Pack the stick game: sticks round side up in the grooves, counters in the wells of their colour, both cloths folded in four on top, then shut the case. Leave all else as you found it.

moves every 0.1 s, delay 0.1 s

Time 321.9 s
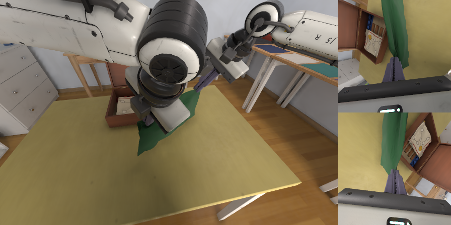C542 R529569361465587535439450561003e608524288 L486569318475586545561550439002e429502293 E500542

hold
hold
hold
hold
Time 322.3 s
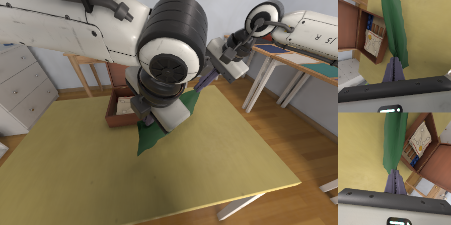C542 R529569361465587535439450561003e608524288 L486569318475586545561550439002e429502293 E500542

hold
hold
hold
hold
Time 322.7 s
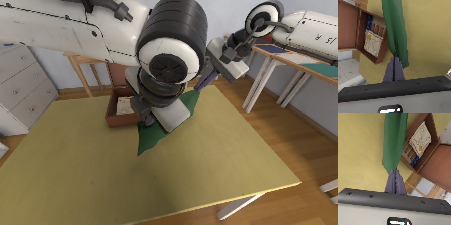C542 R529569361465587535439450561003e608524288 L486569318475586545561550439002e429502293 E500542

hold
hold
hold
hold
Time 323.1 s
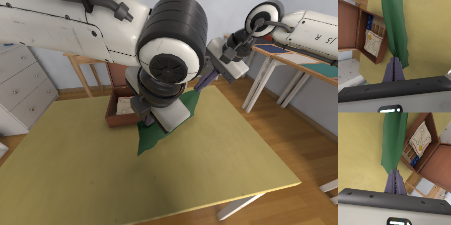C542 R529569361465587535439450561003e608524288 L486569318475586545561550439002e429502293 E500542

hold
hold
hold
L499502500
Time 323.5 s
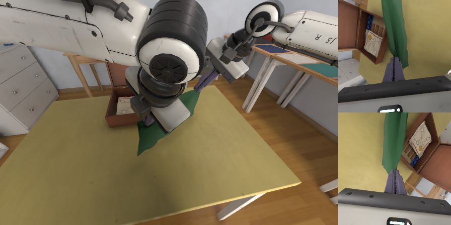C542 R529569361465587535439450561003e608524288 L486569318475586545561550439002e429502293 E500542

R499501501 L499504501
R498503502 L498507502
R497505503501499500500 L497510503499499500500
R496505504 L495512505
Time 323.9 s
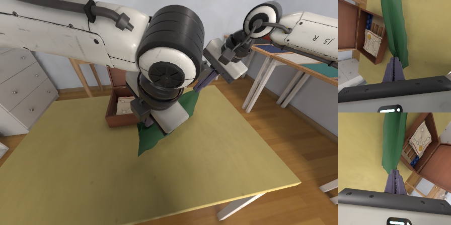C542 R529570362465587535438450561003e607524288 L486571319475586545561550439002e428503294 E500542

R496505504 L495514505499500499500
R497506503 L496514503499500499500
R499506501 L498512502499499499500
R503506497499500499500 L502511498498499499500
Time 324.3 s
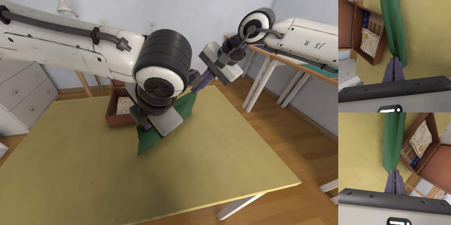C542 R527573363464586535438450560003e606525289 L484577320476587543563548438002e426506295 E500542

R506507494499500498500 L505509495498500498500
R509507492499500498500 L507508493498500498500
R511507490498500498500 L509507491497500498500
R511507490 L510507490497500498500
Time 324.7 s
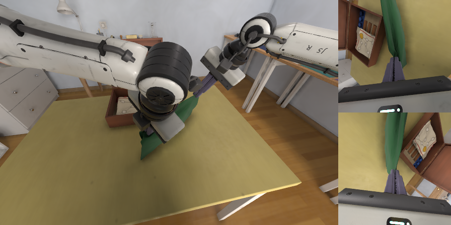C542 R530576360466588534437452561003e608526288 L486581318478589540564544437002e427509296 E500542

R511508490498500499500 L509508491498500498500
R510510490498500498500 L509509491498500497500
R510512490 L509510491497500497500
R510513490499500498500 L508511491497500498500
